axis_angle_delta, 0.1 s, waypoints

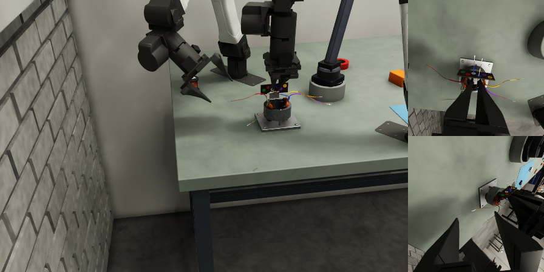R 307 -127 939, -34 62 -71, -67 37 64, 75. L 203 -22 946, 0 -2 -100, -77 64 -1, 13. Camera 996 613 1400, -56 -65 -51, -74 67 -5

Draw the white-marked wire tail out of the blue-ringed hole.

right position: 0.0 -0.1 0.1; rotation: -0.76 0.55 -0.34 1.0
left position: -0.1 0.1 0.0; rotation: 0.94 0.35 0.05 0.9
